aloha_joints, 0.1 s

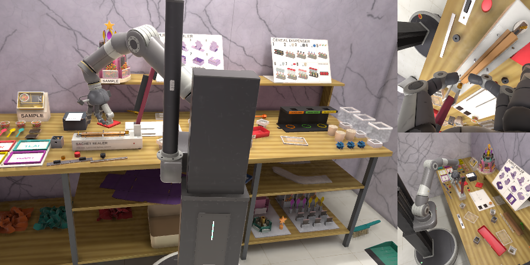R joints -63 47 -14 74 -19 88 -18, 422 476 141, -10 -24 -97, 74 64 -23, 18, tips 0 -22 158, 30 124 157, 0 19 160, -30 125 157. Torso joints 734. Base. Camera -1008 149 739, 91 -8 -40, -6 -100 7
[-1.099, 0.827, -0.249, 1.295, -0.333, 1.533, -0.314, 0.12, 0.000, -0.022, 0.158, 0.030, 0.124, 0.157, 0.000, 0.019, 0.160, -0.030, 0.125, 0.157, 0.734, 0.000, 0.000, 0.000]

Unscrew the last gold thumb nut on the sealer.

[-1.129, 0.837, -0.334, 1.325, -0.294, 1.519, -0.035, 0.12, 0.000, -0.023, 0.158, 0.030, 0.124, 0.157, 0.000, 0.020, 0.160, -0.030, 0.125, 0.157, 0.734, 0.000, 0.000, 0.000]
